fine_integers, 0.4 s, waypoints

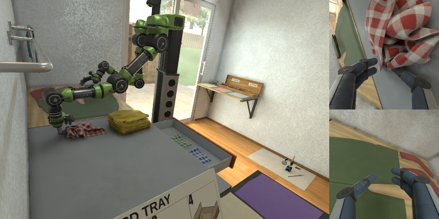R 549 -132 976, 82 0 -57, 33 -82 47, 32, tips 0 -25 146, 12 24 147, -12 24 147. L 623 358 863, -22 -64 -73, 24 69 -68, 30, tips 0 24 146, 12 -23 146, -12 -23 146. Base. Camera 473 1374 1382, -38 -85 -36, -92 36 12
54933,-13194,97612,24409,7697,12703,3196,0,-2519,14562,1151,2405,14680,-1152,2371,14666,62348,35786,86299,-4645,-27829,10929,2977,0,2398,14571,1152,-2284,14628,-1151,-2294,14629,0,0,0

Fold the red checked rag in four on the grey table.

54957,-13167,97602,24418,7694,12706,3164,0,-2526,14558,1152,2416,14675,-1152,2382,14660,61777,34732,86113,-4649,-27795,10960,3002,0,2403,14487,1151,-2318,14637,-1151,-2290,14641,10,0,0
